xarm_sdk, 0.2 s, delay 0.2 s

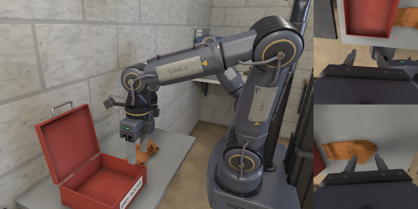R 478 15 880, -1 12 -99, 6 -99 -12, 56. L 341 368 1002, -1 0 -100, -1 -100 0, 58. Base. Camera 82 844 1355, 37 -86 -35, -91 -40 3
right.set_servo_cartesian([477.7, 14.9, 879.8, -173.1, 0.1, 3.6])
right.set_gripper_position(431)
left.set_servo_cartesian([340.5, 367.9, 1001.8, -179.9, 0.3, -0.7])
left.set_gripper_position(450)
base.move(0.0, 0.0, 0.0)

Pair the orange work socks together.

right.set_servo_cartesian([478.1, 2.4, 852.3, -173.1, 0.1, 3.1])
left.set_servo_cartesian([340.5, 367.8, 1001.8, -179.9, 0.3, -0.7])
base.move(0.0, -0.1, 0.0)
